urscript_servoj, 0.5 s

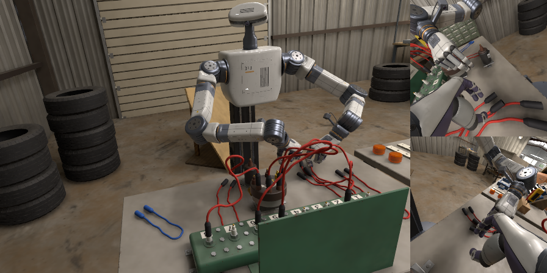R joints 52 24 -60 85 95 -83 -47, 456 -20 126, -28 -1 -96, -20 98 5, 32, tips 15 23 124, 24 70 125, 6 70 125, -10 41 66, -21 39 60. L joints 44 45 -61 97 95 -66 -43, 452 119 85, -21 -8 -98, -11 99 -5, 32, tips 15 -23 124, 24 -70 125, 6 -70 125, -10 -41 66, -21 -39 60. Torso joints 820. Base. Camera 1392 -538 674, -91 18 -37, 23 97 -9
servoj([0.9090, 0.4261, -1.0456, 1.4914, 1.6603, -1.4501, -0.8175]) # right
rq_move(169) # right
set_thumb([0.015, 0.023, 0.124]) # right
set_index([0.024, 0.070, 0.125]) # right
set_middle([0.006, 0.070, 0.125]) # right
set_ring([-0.010, 0.041, 0.066]) # right
set_little([-0.021, 0.039, 0.060]) # right
servoj([0.7764, 0.7773, -1.0566, 1.6954, 1.6572, -1.1438, -0.7585]) # left
rq_move(170) # left
set_thumb([0.015, -0.023, 0.124]) # left
set_index([0.024, -0.070, 0.125]) # left
set_middle([0.006, -0.070, 0.125]) # left
set_ring([-0.010, -0.041, 0.066]) # left
set_little([-0.021, -0.039, 0.060]) # left
set_torso([0.820])
set_base([0.000, 0.000, 0.0000])

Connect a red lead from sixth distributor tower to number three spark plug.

servoj([0.9160, 0.3664, -1.0562, 1.3420, 1.6501, -1.4511, -0.9087]) # right
set_thumb([0.014, 0.023, 0.124]) # right
set_index([0.024, 0.071, 0.126]) # right
set_middle([0.006, 0.071, 0.125]) # right
set_ring([-0.010, 0.040, 0.066]) # right
servoj([0.7463, 0.7485, -1.0661, 1.6340, 1.6394, -1.1178, -0.8149]) # left
rq_move(169) # left
set_little([-0.021, -0.039, 0.059]) # left
